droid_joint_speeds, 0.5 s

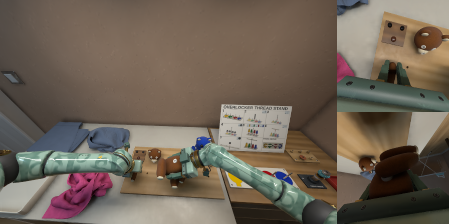R joints 37 33 -58 105 96 -59 -30, 390 7 141, 0 82 -58, -100 0 0, 74. L joints 65 46 -100 115 58 -80 -74, 415 188 64, 34 -2 -94, -2 -100 2, 20. Torso joints 368. Base. Camera 142 4 657, 79 4 -62, 5 -100 0

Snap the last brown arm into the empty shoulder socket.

[0.00, 0.00, 0.00, 0.00, 0.00, 0.00, 0.00, 0.41, 0.18, 0.19, 0.19, 0.50, 0.15, 0.22, -0.17, 0.99, 0.000, 0.000, 0.000, 0.000]
